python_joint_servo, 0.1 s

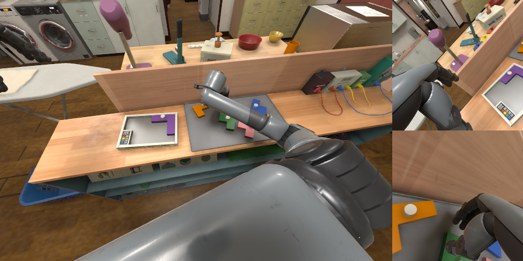R joints 16 49 -26 110 15 -102 80, 537 -364 88, -11 -6 -99, 62 -79 -3, 32, tips 17 23 123, 26 71 124, 6 71 124, -13 41 66. L joints 53 65 -10 115 82 -96 20, 552 222 424, 1 0 -100, -86 51 -1, 96, tips 17 13 122, 29 -106 123, 6 -107 125, -18 -107 121. Torso joints 679. Camera 114 -30 601, 50 -23 -83, -42 -91 0
right.servo_j([0.281, 0.851, -0.454, 1.927, 0.261, -1.779, 1.402])
right.gripper.move(0.032)
right.move_thumb(0.017, 0.023, 0.123)
right.move_index(0.026, 0.071, 0.124)
right.move_middle(0.006, 0.071, 0.124)
right.move_ring(-0.013, 0.041, 0.066)
left.servo_j([0.925, 1.130, -0.183, 2.006, 1.436, -1.678, 0.353])
left.gripper.move(0.096)
left.move_thumb(0.017, 0.013, 0.122)
left.move_index(0.029, -0.106, 0.123)
left.move_middle(0.006, -0.107, 0.125)
left.move_ring(-0.018, -0.107, 0.121)
torso.move(0.679)

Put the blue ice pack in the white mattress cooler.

right.servo_j([0.231, 0.904, -0.373, 1.891, 0.296, -1.790, 1.432])
right.gripper.move(0.031)
right.move_thumb(0.017, 0.022, 0.123)
right.move_index(0.026, 0.072, 0.124)
right.move_middle(0.006, 0.071, 0.125)
left.servo_j([0.926, 1.130, -0.184, 2.005, 1.436, -1.678, 0.353])
